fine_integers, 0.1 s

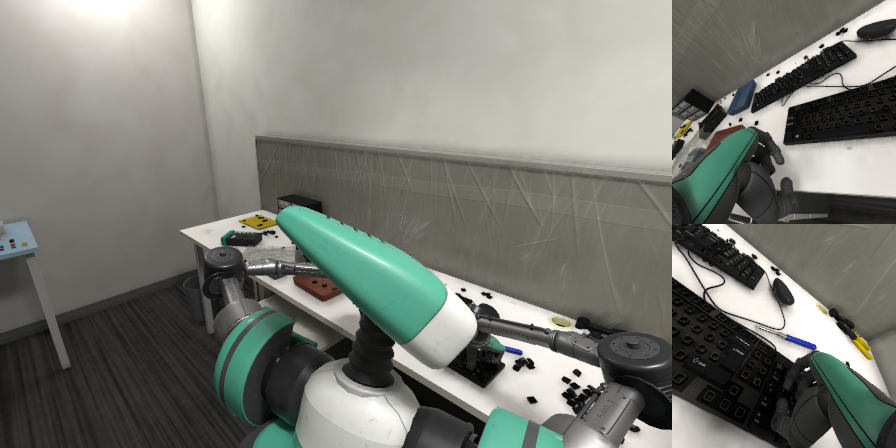R 608 -53 14, -3 1 -100, 97 -26 -4, 4, tips 18 33 106, 19 59 108, 7 45 64, -11 42 58, -22 42 52. L 551 267 83, 0 0 -100, -95 -31 0, 10, tips 18 -29 106, 18 -64 108, 6 -43 74, -10 -40 66, -21 -39 60. Base. Camera -240 -209 702, 76 56 -33, 59 -80 -1
60843,-5340,1430,-24688,-18932,302,350,1828,3325,10607,1897,5900,10807,665,4450,6401,-1052,4203,5757,-2191,4158,5196,55067,26708,8250,25449,-18388,10,955,1762,-2910,10640,1780,-6422,10788,607,-4307,7429,-956,-3991,6607,-2141,-3896,5987,0,0,0

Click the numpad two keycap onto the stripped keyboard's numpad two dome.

60858,-5363,1168,-24674,-18918,359,573,1828,3125,10607,1897,6100,10806,666,4452,6393,-1069,4222,5736,-2158,4157,5189,55115,26707,8217,25446,-18385,2,974,1725,-2831,10579,1819,-6371,10744,626,-4316,7370,-962,-4009,6626,-2121,-3916,6004,5,-9,1
